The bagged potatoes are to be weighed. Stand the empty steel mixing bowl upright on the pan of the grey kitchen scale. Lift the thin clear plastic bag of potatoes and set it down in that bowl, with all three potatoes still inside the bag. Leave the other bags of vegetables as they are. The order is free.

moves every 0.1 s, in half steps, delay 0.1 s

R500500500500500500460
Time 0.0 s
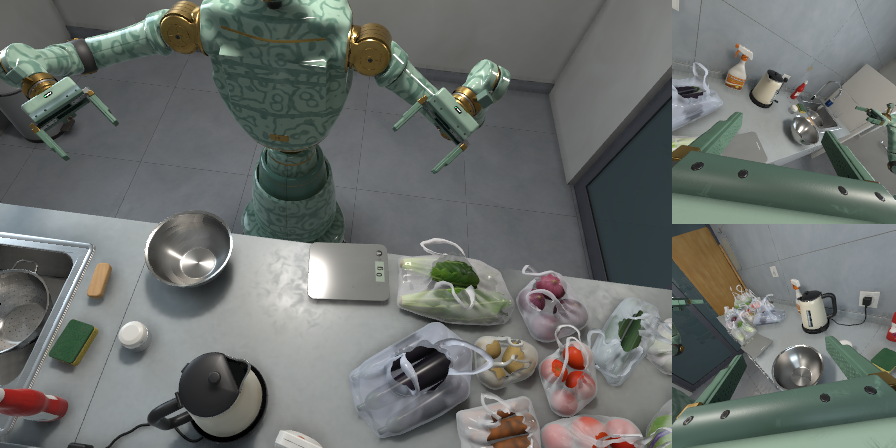C559 R384669402571531437432511428110e340693497 L553664396429530436430465562110e598711465

R502510496502502502460
R503526490504504504460
R504546480509506505482 L500498502
R507564471511508507500
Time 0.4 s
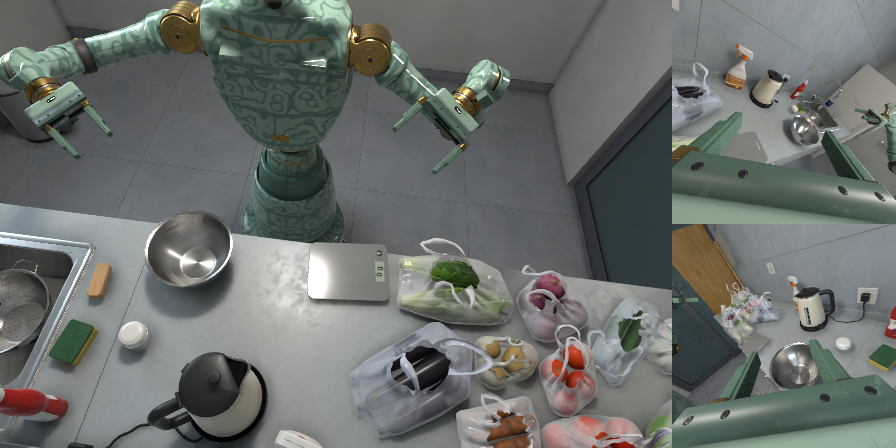C559 R385675400569535437430512430060e340693496 L553664396429530436430464562110e598711465

R509578465513508509500
R510588461515510511500
R508592459517512510500
R508592461519514512500e509516467
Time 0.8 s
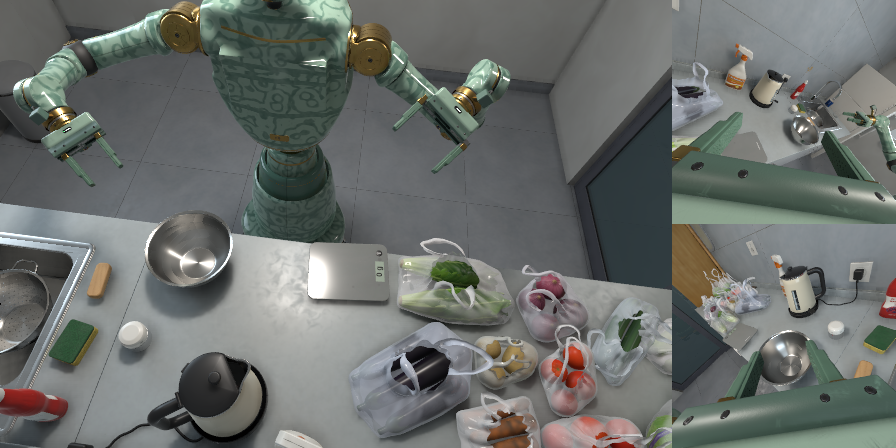C559 R387693391562547437424514437060e340693493 L553664397429530436430464562110e598711465

R508592461521516514500
R510592461521516514500
R510592459519514514500
R514590459519514512500
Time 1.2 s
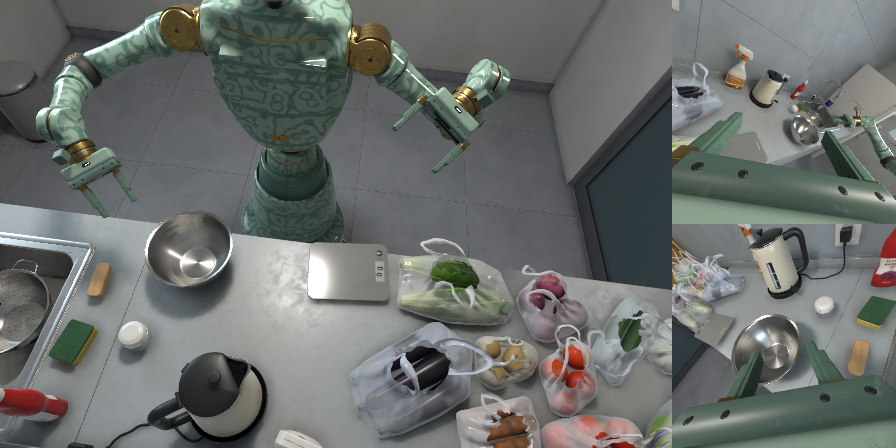C559 R389714382550562439416515447060e344698484 L553664397429530436430465562110e598711465

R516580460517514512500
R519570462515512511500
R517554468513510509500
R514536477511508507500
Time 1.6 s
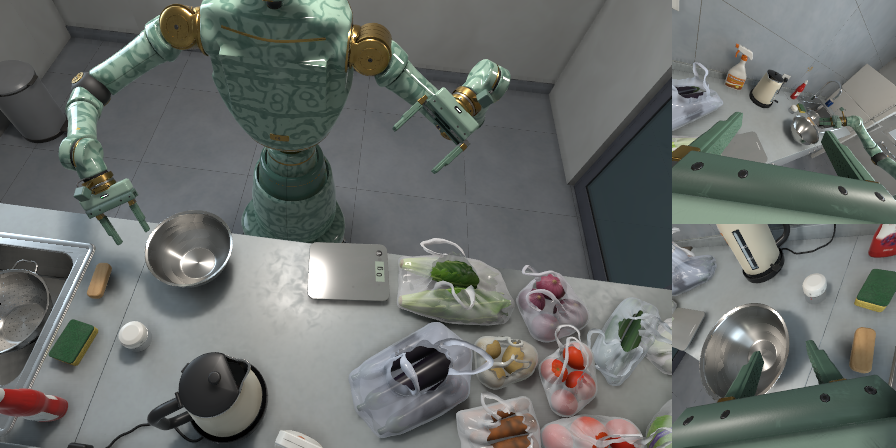C559 R393729374540572443411514456060e349704473 L553664396429530436430464562110e598711465

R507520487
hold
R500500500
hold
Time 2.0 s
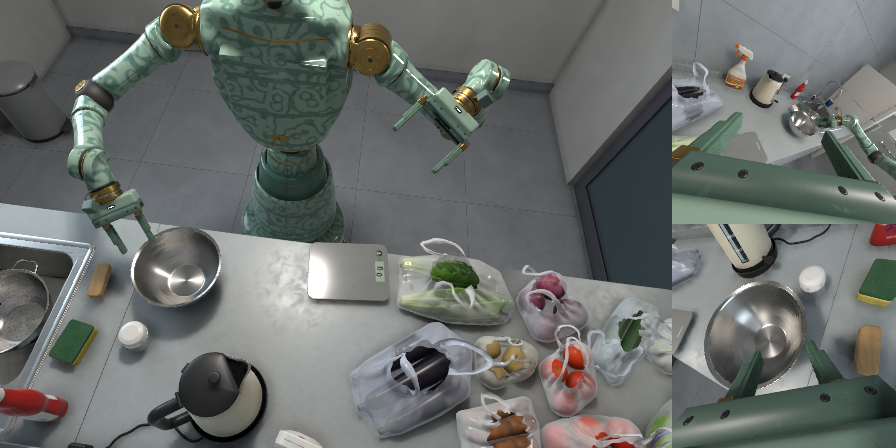C559 R394732372537574444410514458060e351705471 L553664397429530436430465562110e598711465

hold
R497500490500502500500
R489500473
R483506449500504500500 L500500500
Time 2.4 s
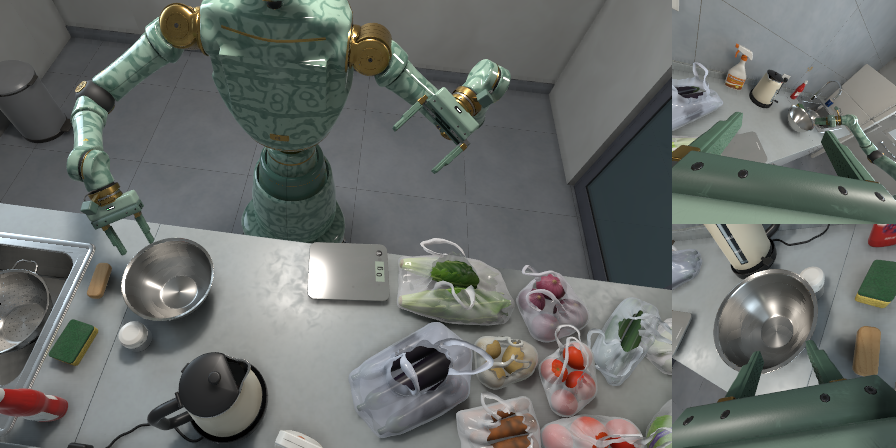C559 R392732368537574444410514459060e352705469 L553664397429530436430465562110e598711465

R481514429498508500500
R491526427
R508538437498504500500
R516542452
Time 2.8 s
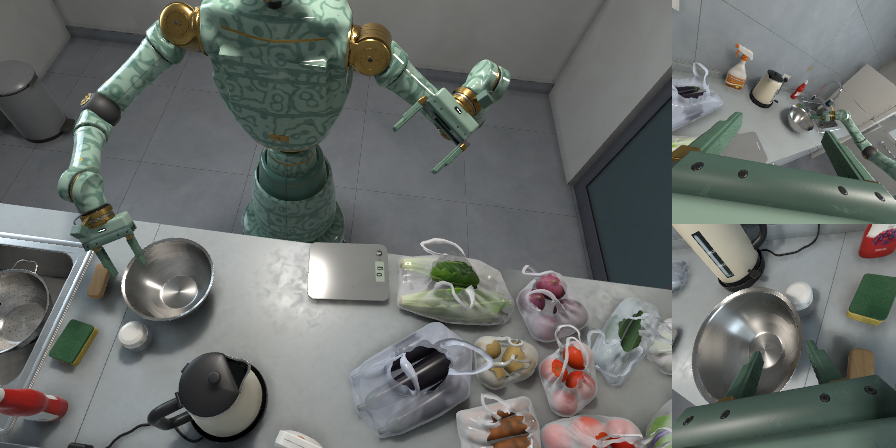C559 R391738355535574442408514463060e360707458 L553664396429530436430464562110e598711465

R517536466
R514528479
R512522483
R507516487
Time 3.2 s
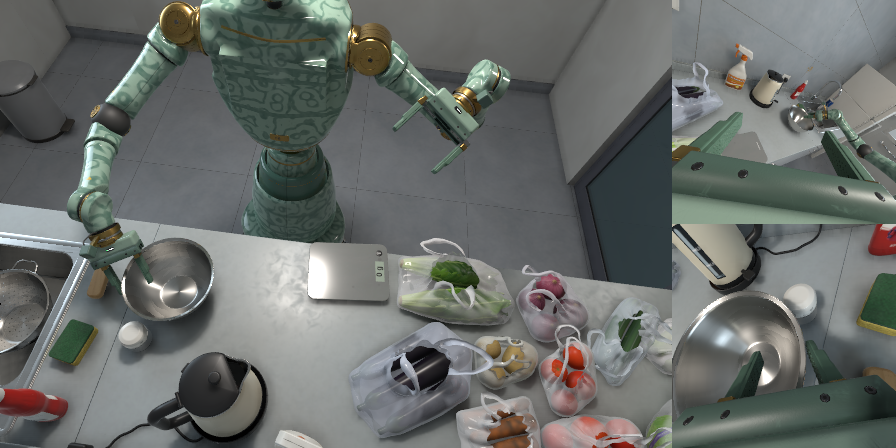C559 R394744349535574442408514463060e366709453 L553664396429530436430465562110e598711465

hold
hold
hold
hold
hold
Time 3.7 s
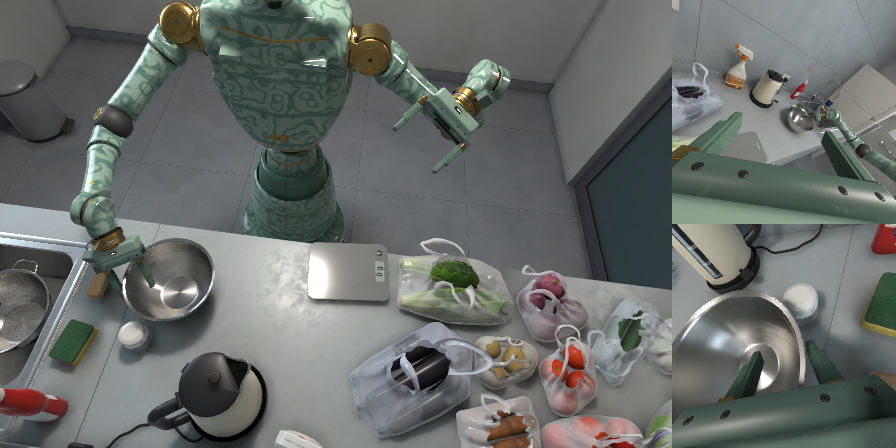C559 R394745348534573442408514463060e367709452 L553664396429530436430464562110e598711465

R494500497500508500500
R487500491500516500500
R483500488500522498500
R479500488498526500500
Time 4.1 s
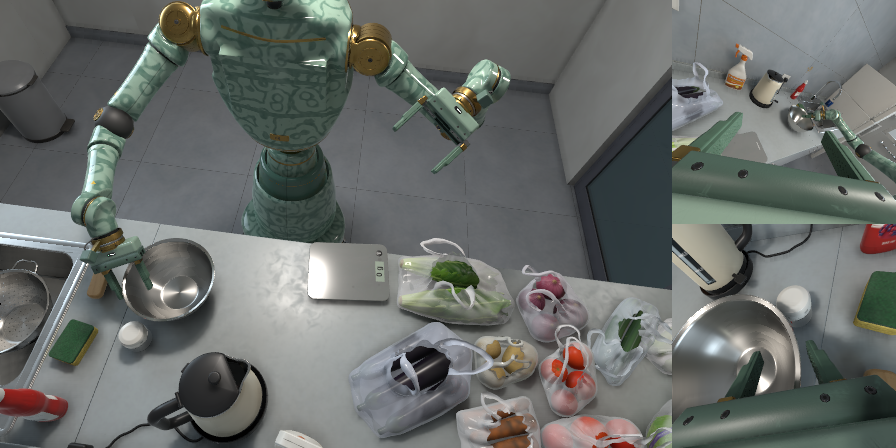C559 R392745346529573438405514472060e367710452 L553664396429530436430464562110e598711465

R481500490498522500500
R487500493498516500500e508510499
R494500497500510500500
hold
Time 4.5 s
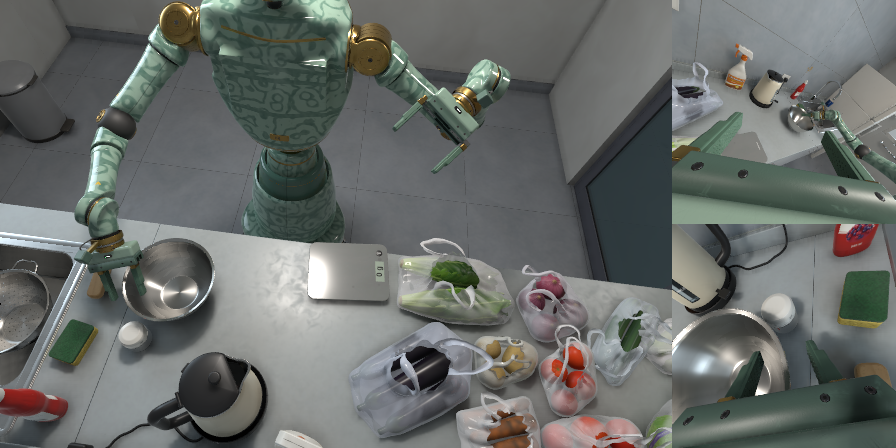C559 R389746345521573435402514485060e368711452 L553664396429530436430464562110e598711465

hold
hold
R498498500500500500460
R498498500500500500460
R500500500500500500460
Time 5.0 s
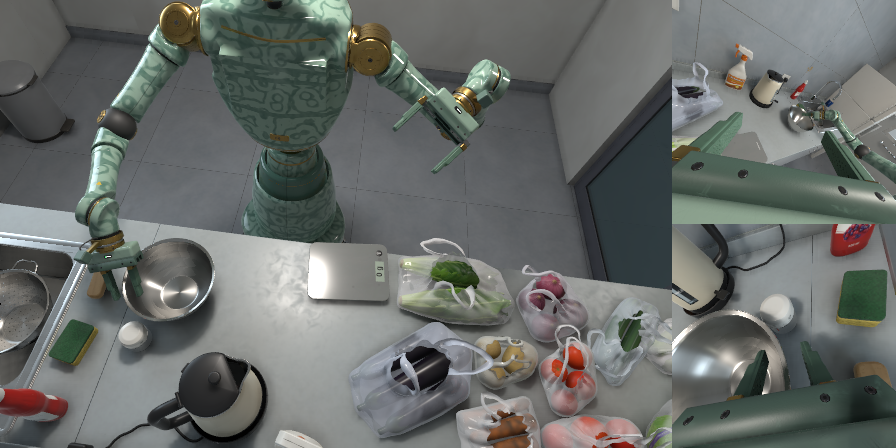C559 R389746345521573435402514485019e368711452 L553664396429530436430464562110e598711465

R500500500500500500481
hold
hold
R500492502
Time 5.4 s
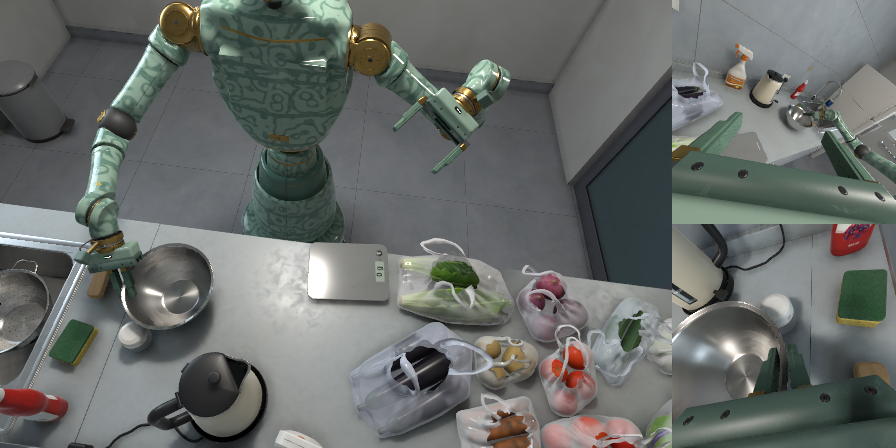C559 R389746345520573435402514485014e368711452 L553664396429530436430464562110e598711465

R500482502
R502470502
R508460501
R514456503
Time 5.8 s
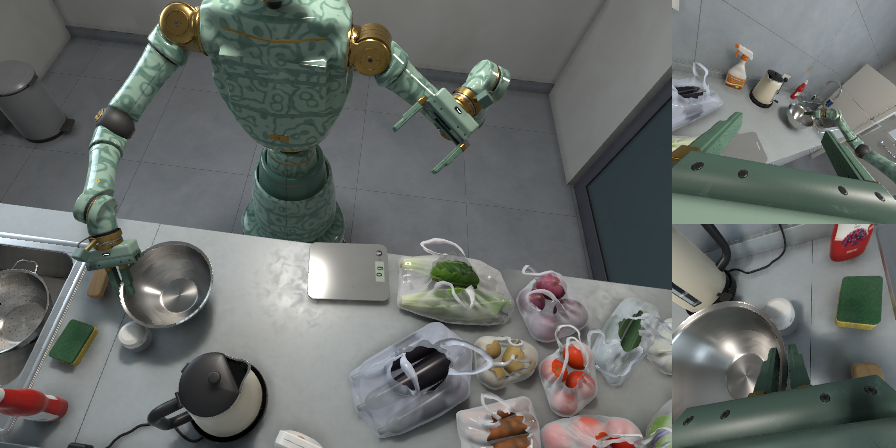C559 R390741345520573435402513485014e367709452 L553664396429530436430464562110e598711465

R518458504
R518468504
R516478504
R512484503
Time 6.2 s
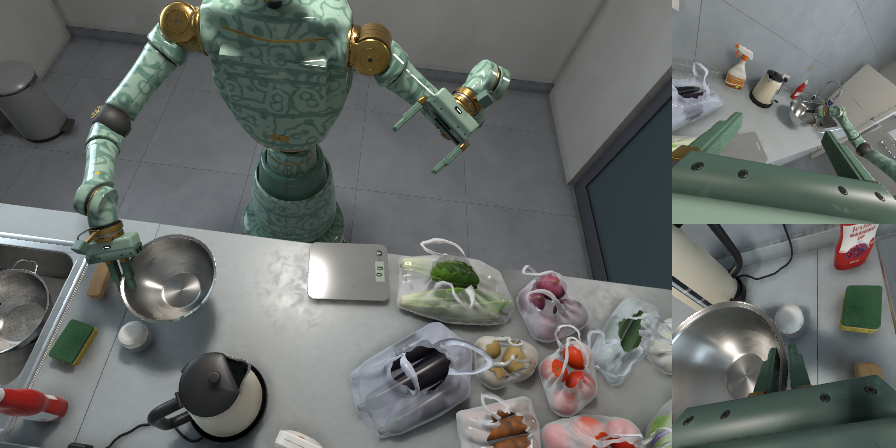C559 R393734345520573435402513485014e366707451 L553664396429530436430464562110e598711465

hold
hold
hold
R520496502500498498500
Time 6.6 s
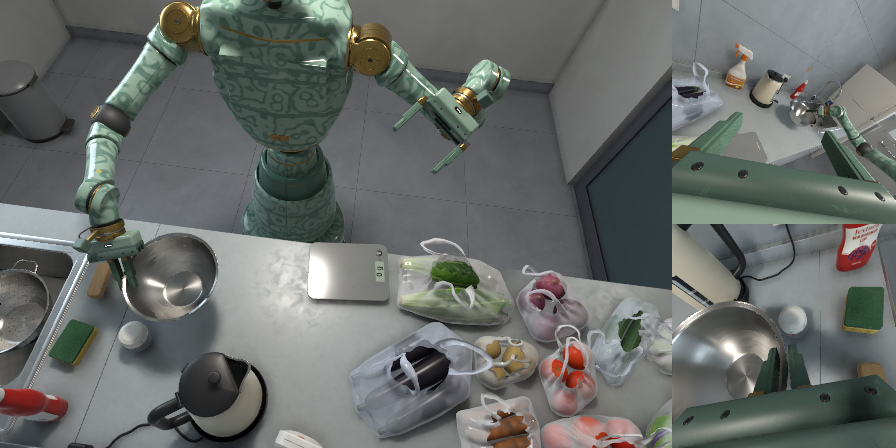C559 R394733345520573435402514485014e366707451 L553664396429530436430464562110e598711465

R543494504500494498500
R567492506498490498500
R585492508498488498500
R597492509500488498500
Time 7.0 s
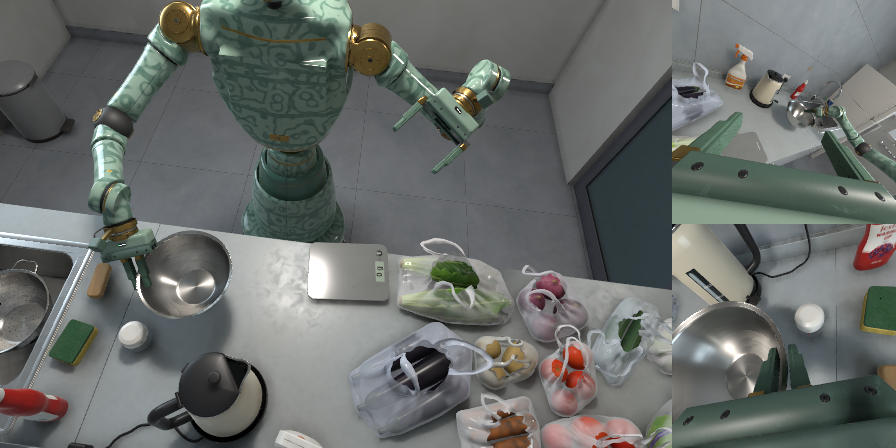C559 R407732346524572435403513479014e369708448 L553664396429530436430464562110e598711465

R605490508500486496500
R607490508498486496500e532498473
R605490510498486498500
R605490510500486498500
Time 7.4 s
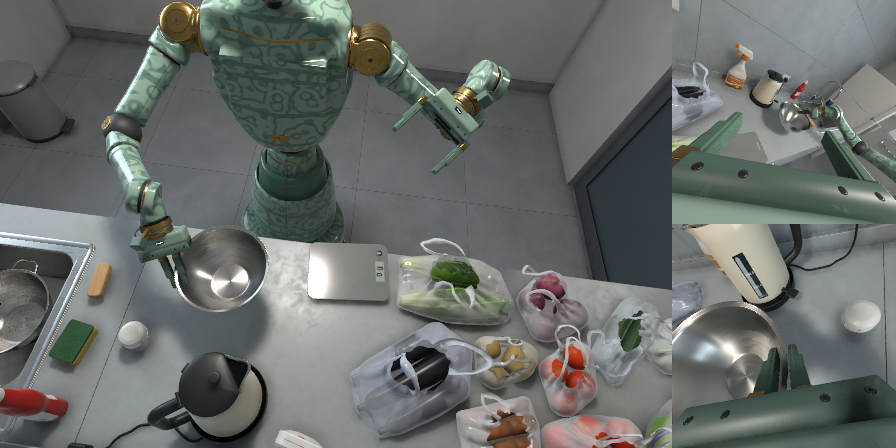C559 R430731348531572437406513469014e376708443 L553664396429530436430464562110e598711465

R605492510500486498500e539488468
R605494510498486498500e539486468
R605494510498486498500e543484468
R605494510500484498500e549482467
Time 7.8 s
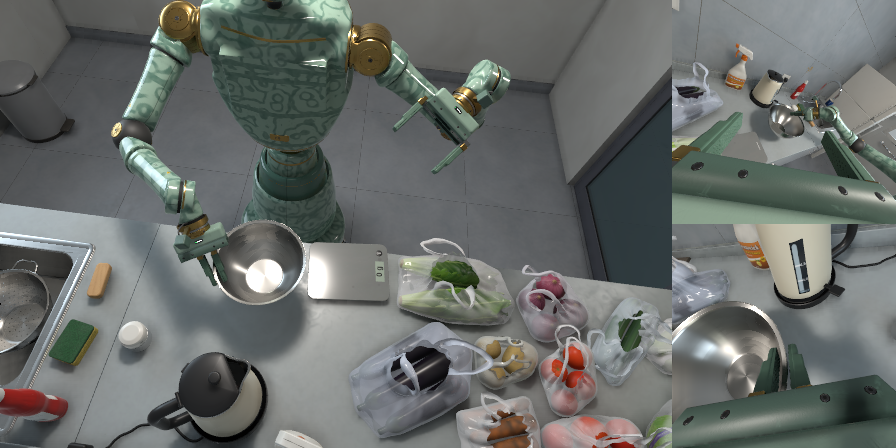C559 R453730350537571440409513460014e386705436 L553664396429530436430464562110e598711465

R605494510500484498500e556488471
R606498512498484498500e560492476
R606498512498484498500e560484474
R606498512500484498500e564482476
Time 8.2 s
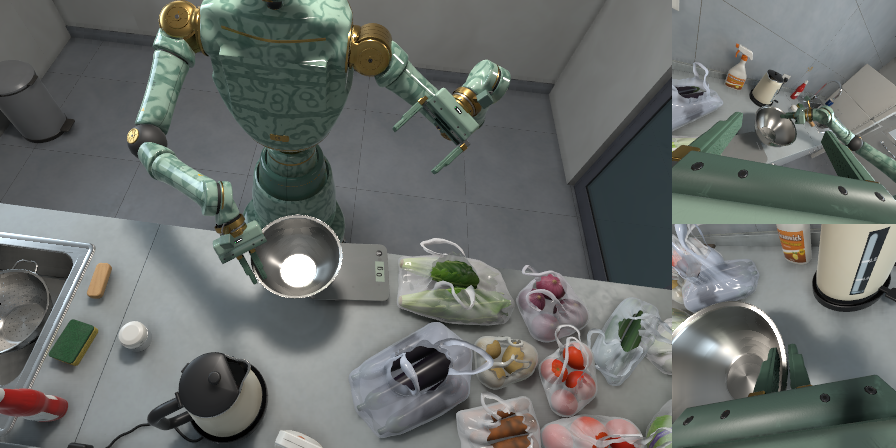C559 R476730352543571444415512449014e399702430 L553664396429530436430465562110e598711465

R603500510500484498500
R599508511498484498500
R591518512498486498500
R567530510500490496500
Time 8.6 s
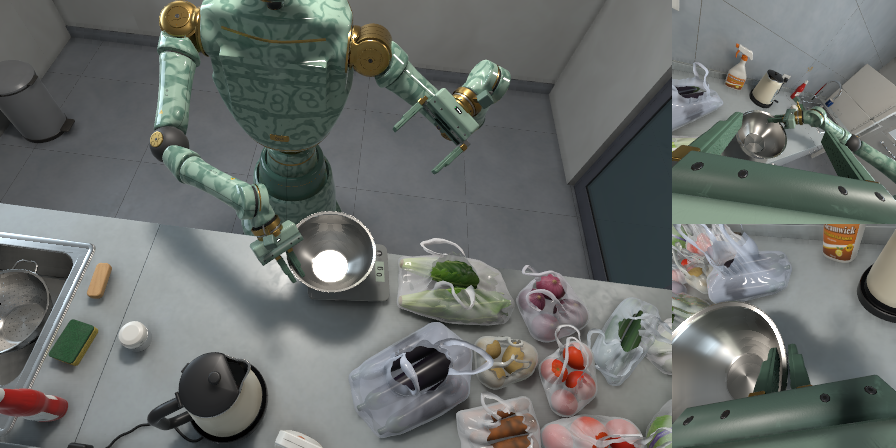C559 R498732353549570448421511440014e414701427 L553664396429530436430464562110e598711465

R539540506
R516536503500498498500
R504526502
R500520502e502498500
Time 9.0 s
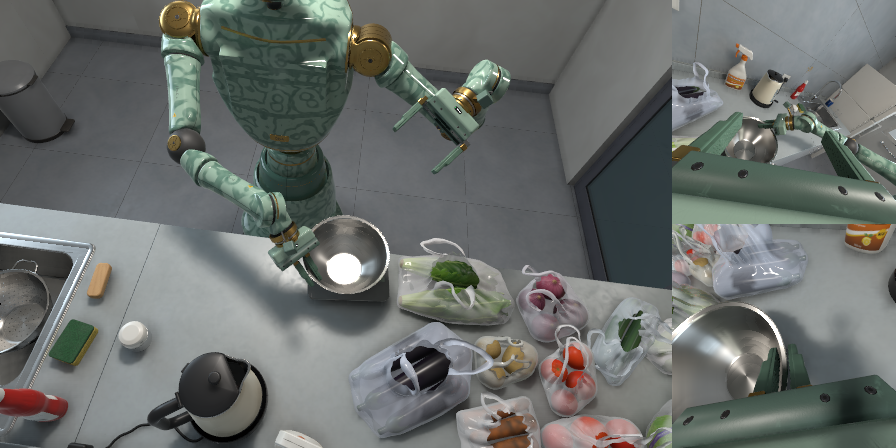C559 R503740354551570449422511438014e420704429 L553664396429530436430464562110e598711465

R500518502e500494498
hold
R498508502
R498504502
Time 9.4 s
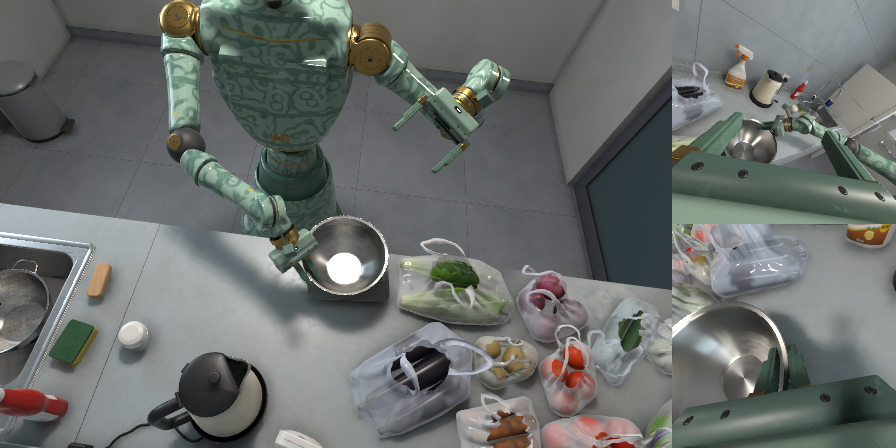C559 R503742354552569449423512438013e420703429 L553664396429530436430464562110e598711465

hold
R500498500500500498500
hold
hold
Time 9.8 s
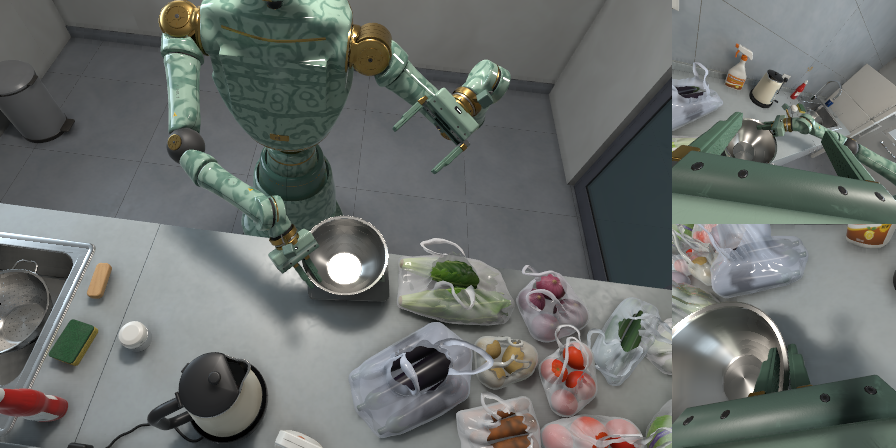C559 R503742354552568449423513438013e420703429 L553664396429530436430464562110e598711465

hold
R500498502500500498500
hold
hold
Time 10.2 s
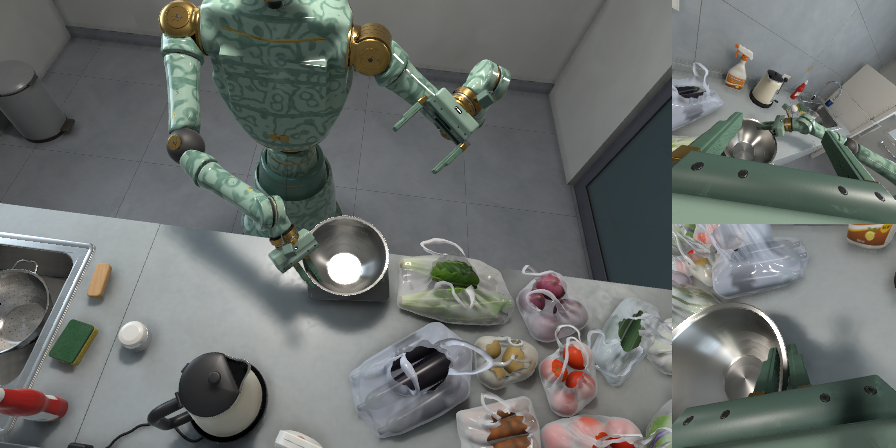C559 R503742354553568449423513438013e419703429 L553664396429530436430464562110e598711465

hold
R498498500502500500540 L502500500500500500490
R498500500500500502540 L511504487502494498500
R500500500500500502535 L523510470503488494500
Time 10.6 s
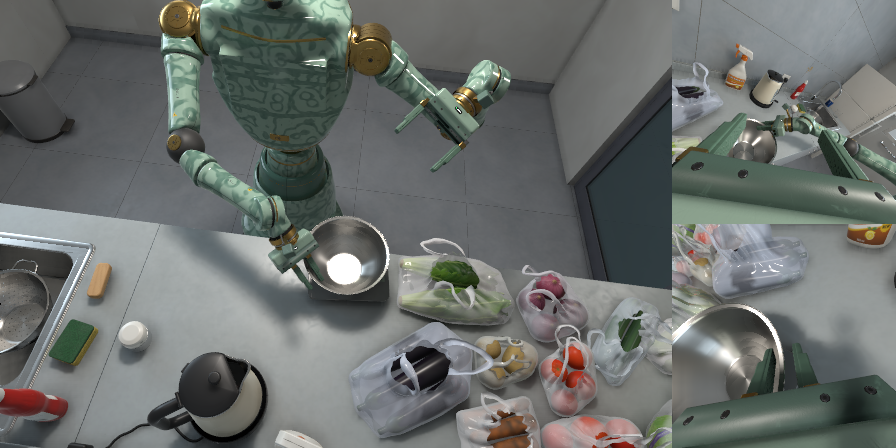C559 R503742354552569449423513438054e419703429 L554664395430530435429465560100e598711465

R502500502500500500500 L540516452505482491500
R498496502500500500500 L553520439507478489500
R491492509500500504500 L560522428509474487500
R481484516 L565524424509470487500
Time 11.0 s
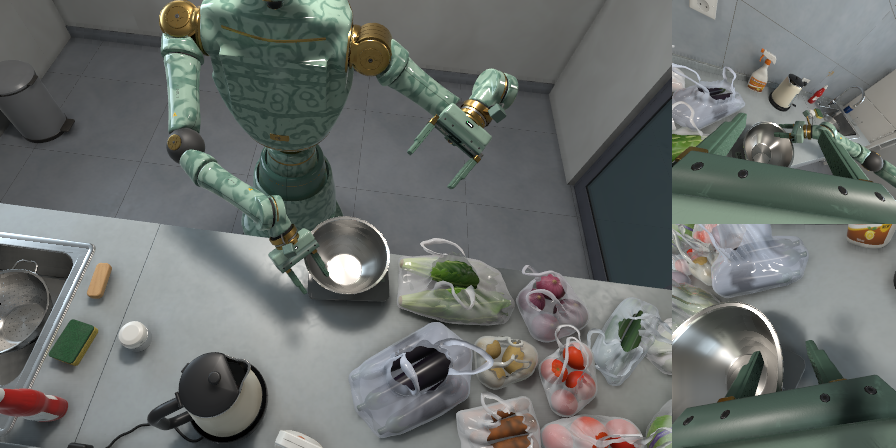C559 R503741355551569449423512438059e418703429 L564669382443539428418468547100e602705466

R472468527 L567526421509470485500
R465454533 L567526421509470485500e512462483
R453442536 L567524421509468485500
R443434537 L569524421509468485500
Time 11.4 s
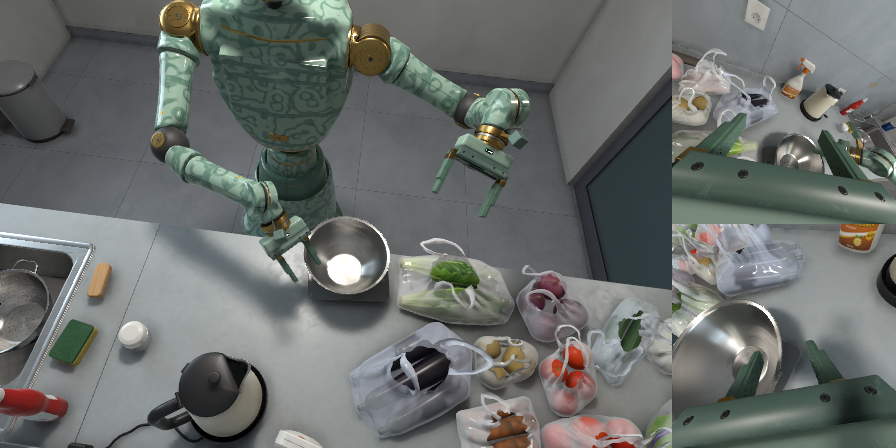C559 R495732361551570449422511438059e406701428 L578675365464550421407474526100e605696462

R433426534500504504500 L569524423509468485500
R427426531501506506500 L571524425507468485500e494468460
R422428523501506508500 L571524425507470485500e483482447
R417430518501508508500 L569524423509470485500e474488436
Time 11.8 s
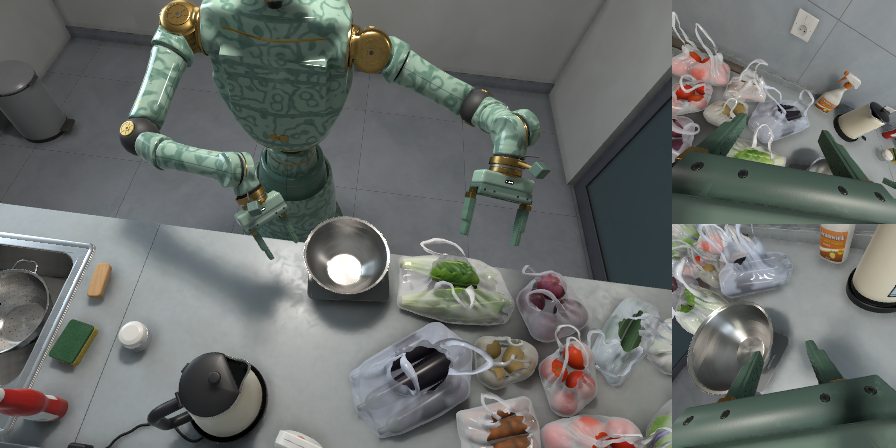C559 R478715368545571447419508442059e391692428 L595681347491558419401485501100e604688454

R415430516501508508500 L569524423509468485500
R417430514501508508500 L566524428509470487500
R419432514499508508500 L560522434507472487500e466476441
R425436513499508506500 L553518441507476487500e469466451
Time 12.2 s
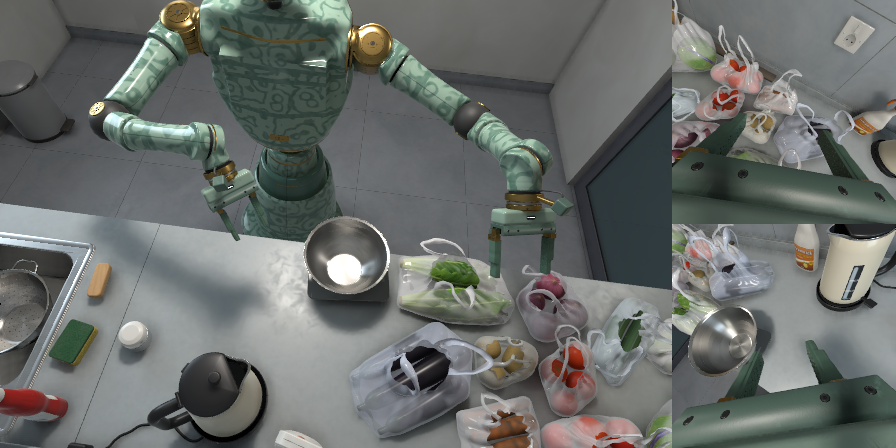C559 R462702371539573444416503446059e378682431 L608687333510563423402494482100e597685440

R435446512501506506500 L540510456505480489500e474468460
R447454509500504504500 L525506472501486494500e484478475
R460466506500504504500 L513502487
R474478504 L504498496500498498500
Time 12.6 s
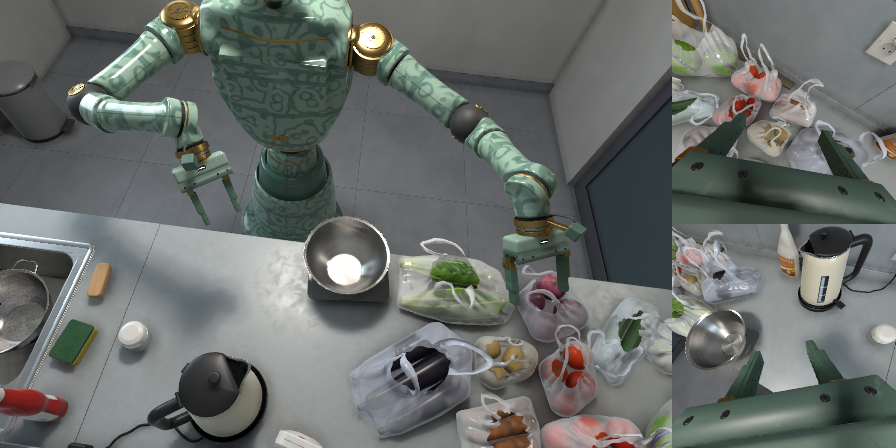C559 R450692373534574442414501449059e370675435 L614688326521564426404500472100e593679434

R488488503 L500498500
hold
hold
hold
hold
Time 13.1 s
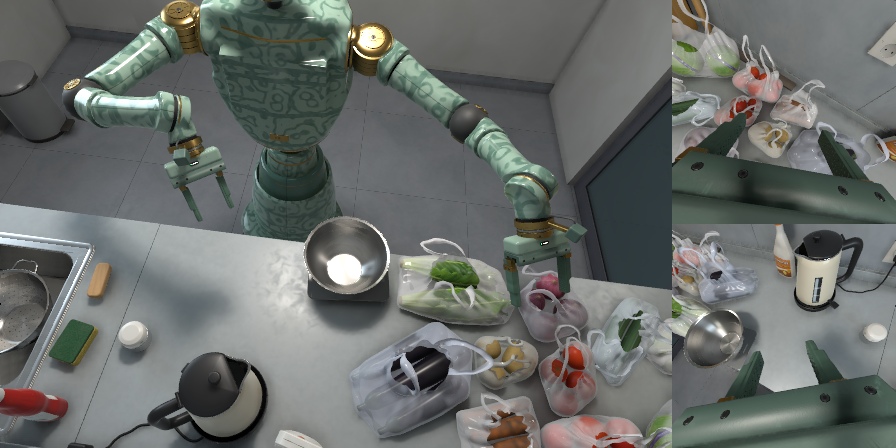C559 R449691373534574442414500450059e369674436 L614688326522564427404500472100e593679434

hold
hold
L500498502
hold
R498498502
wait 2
R500502500 L500502500
R500514500e500512496 L500512500e504508500
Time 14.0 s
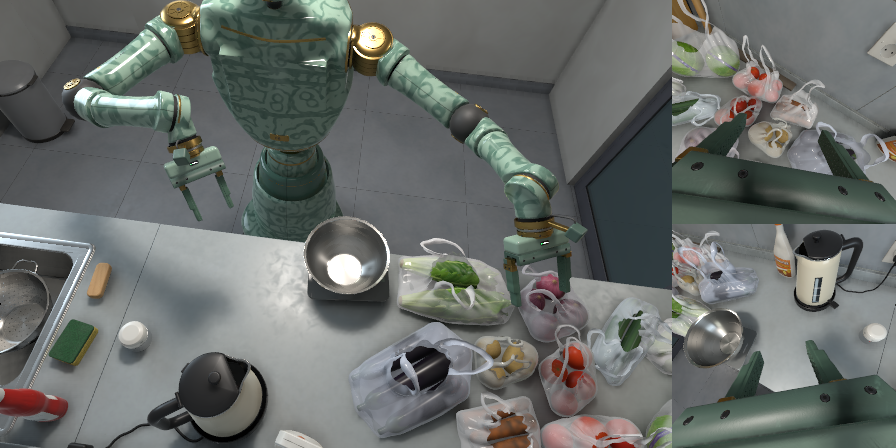C559 R448691373534574442414500450059e369674436 L614688326522564427404500472100e593679434

R500528498e497526492 L500528500e508522501
R500540498e495538490 L500542498e510534501
R500548498e495544490 L500550498e510538501
R500546500e495542490 L498544500502500500500e510538501
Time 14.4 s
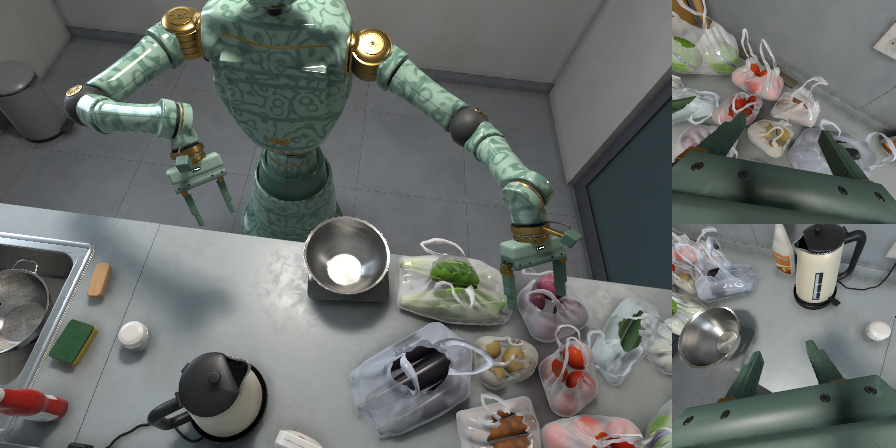C559 R449700372534574442414500450059e368682434 L614698325522564427404500472100e595686434

R500542502502500500500e495540488 L500540502e510538501
R498538500e495538486 L500536500e510540499
R500540500e495542486 L500542500e510544501
R500542500e495544486 L500542502e510544501
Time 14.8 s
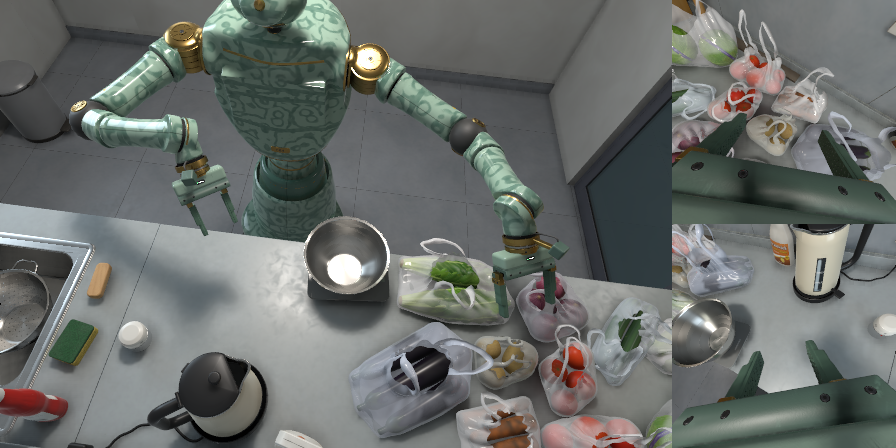C559 R448708372534575443414501450059e367691431 L614705325522565427404501472100e597695434

R500540500e495544486 L500540502e510542501
R500540502e495542486 L500538502e510540501
R500538502e495540486 L498538500e510540501
R500538502e495540486 L500538502e510540501
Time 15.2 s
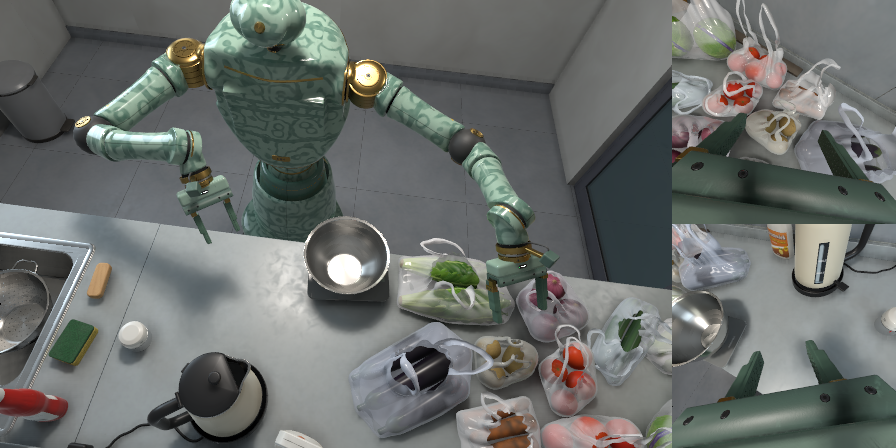C559 R448717372534575443414501450059e366700429 L614715325522565427404501472100e599704434

R500538502e495542486 L500536502e510540501
R500536502e495540484 L502536502e510540501
R500534502498500500500e494540482 L500534502e510540501
R500528502e496536482 L500526504498500500500e510540501
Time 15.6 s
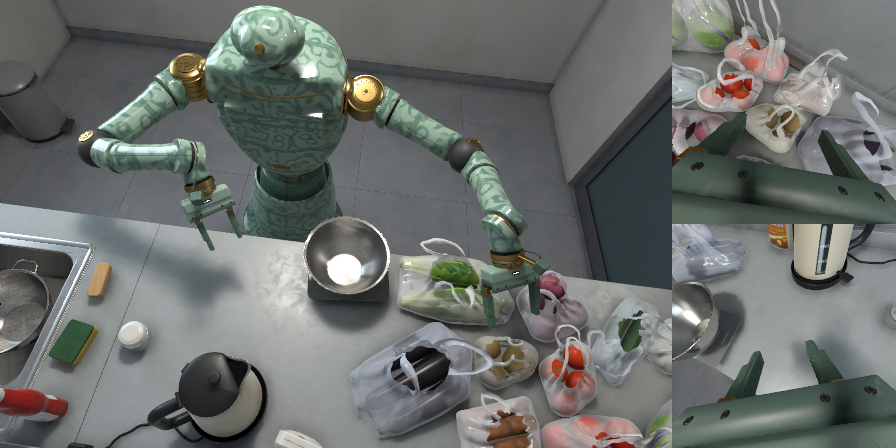C559 R449726372534575443414501450059e365709425 L614723326522565427404501472100e601712434

R500514504e497524486 L500512504e506528501
L500500504
hold
hold
